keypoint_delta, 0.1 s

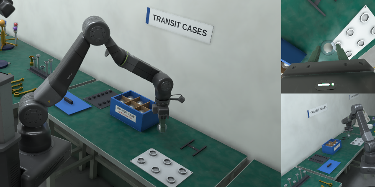R 189 799 1306, 11 99 1, 6 0 -100, 49. Base. Camera 1729, 5 44 90, 99 -11 0

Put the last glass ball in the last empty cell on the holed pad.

R490488553501499495500500507
